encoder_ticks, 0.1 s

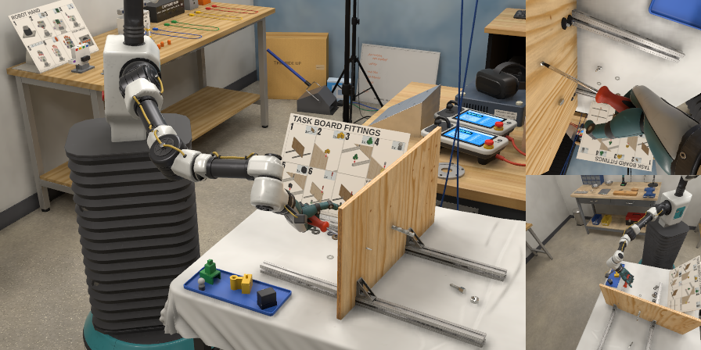R joints 31 68 54 107 -81 121, 498 -617 929, 86 51 -4, -12 13 -98, 0, tips 53 16 119, 18 28 74, 5 34 68, -9 34 62, -24 37 53. Torso joints 275. Base. Camera 148 -2269 1853, 10 89 -44, 99 -13 -3
2397,2821,2661,3262,1122,3423,0,53,16,119,18,28,74,5,34,68,-9,34,62,-24,37,53,275,0,0,2048

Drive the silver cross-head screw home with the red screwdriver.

2441,2788,2724,3037,1046,3461,1,53,16,119,18,28,73,6,36,65,-9,37,58,-23,38,53,275,0,0,2048
